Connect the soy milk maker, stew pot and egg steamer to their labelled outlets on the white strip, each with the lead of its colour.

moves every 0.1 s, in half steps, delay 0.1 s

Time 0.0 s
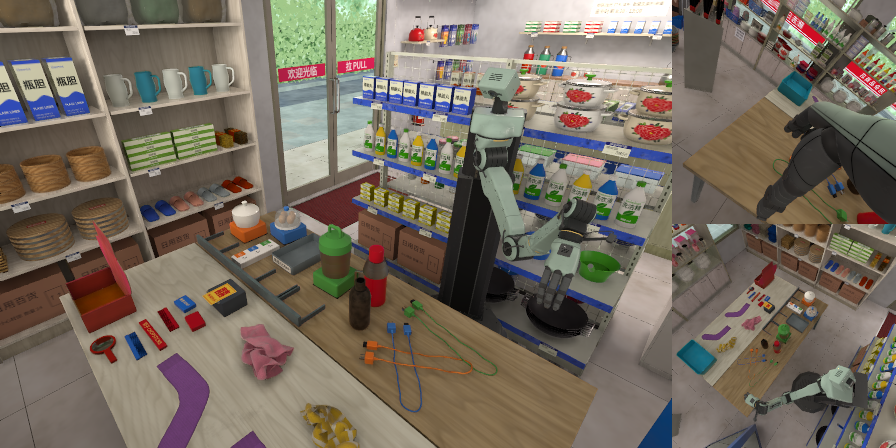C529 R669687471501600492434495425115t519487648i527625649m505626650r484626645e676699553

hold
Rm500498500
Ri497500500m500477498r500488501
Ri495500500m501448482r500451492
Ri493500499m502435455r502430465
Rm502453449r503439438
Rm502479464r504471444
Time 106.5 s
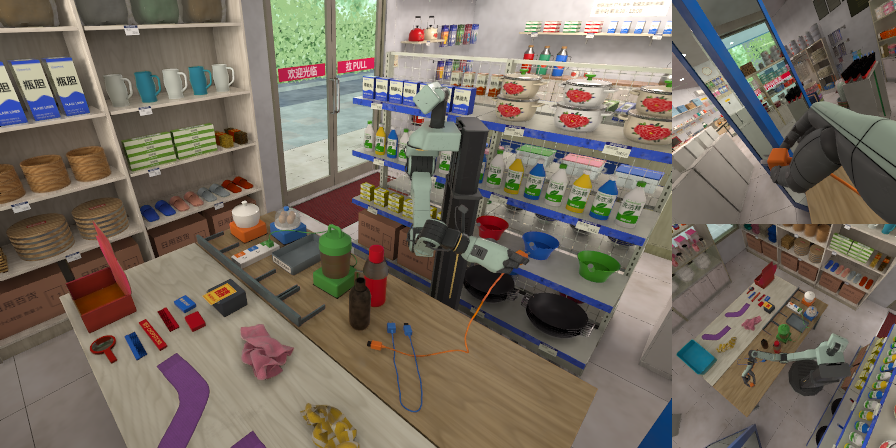C529 R634655478588539527533490406015t519532649i521578650m508554575r487552567e581691558

R509402491505504498500
R505410494503504499500
R503422497501502498500
R501446498
R500476500
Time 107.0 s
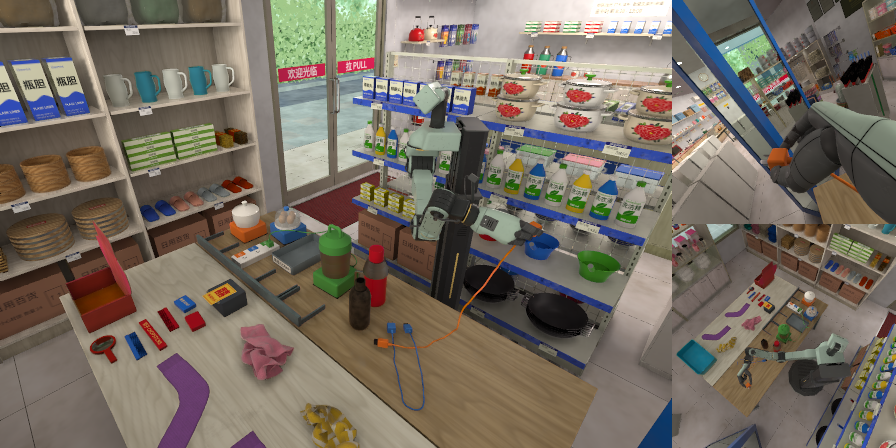C529 R636629476589536527531494405015t519532649i521577650m508554575r487552567e582673552

hold
Rt505527492i504476492
hold
hold
hold
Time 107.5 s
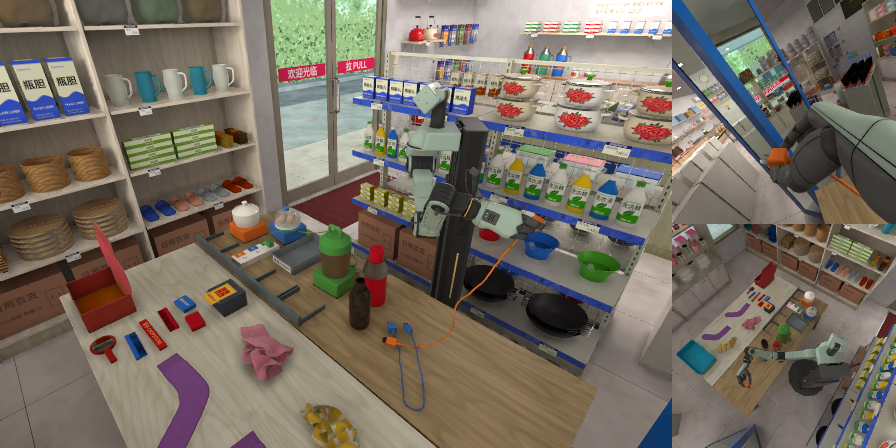C529 R636626476590536526531493405015t520532649i521578650m508554575r487552567e582670551

hold
hold
hold
hold
hold
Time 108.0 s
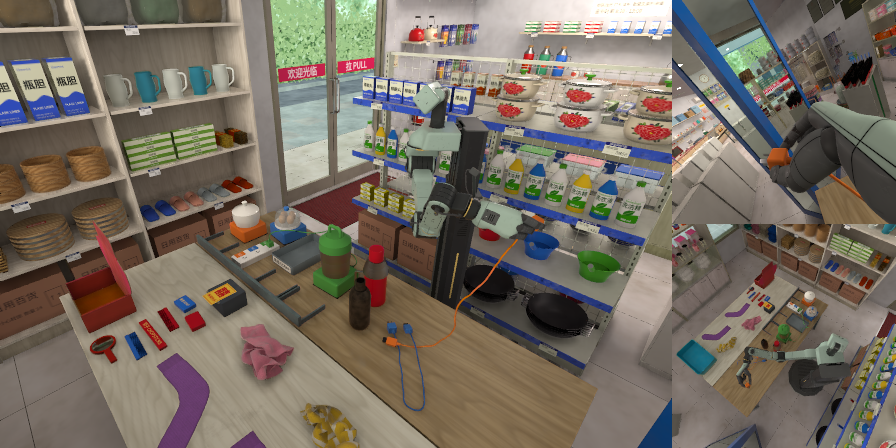C529 R636626476590536526531493405015t520532649i521578650m508554575r487552567e582670551

hold
hold
hold
hold
R499470502502502501500
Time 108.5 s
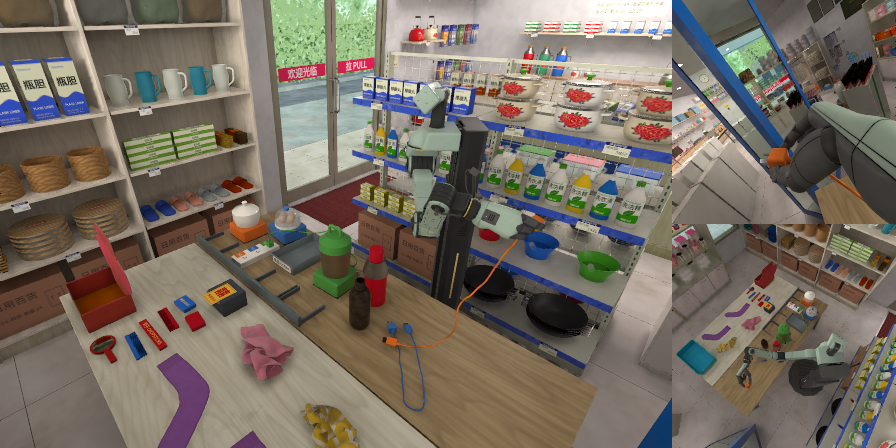C529 R636626476590536526531493405015t520532649i521578650m508554575r487552567e582670551

R499442502502506501500
R497430503502508501500
R496430505504510502500
R494428504504512502500
R495430502504512500500
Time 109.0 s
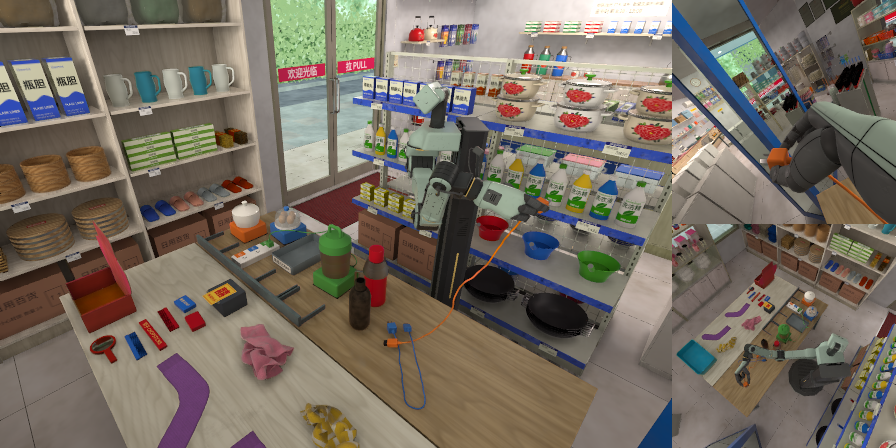C529 R635610476591536521524496403015t520532649i521578650m508554575r487552567e581661550

R497430503504510500500
R496432505504510502500
R497438503502508501500
R499448502
R499470502500502500500
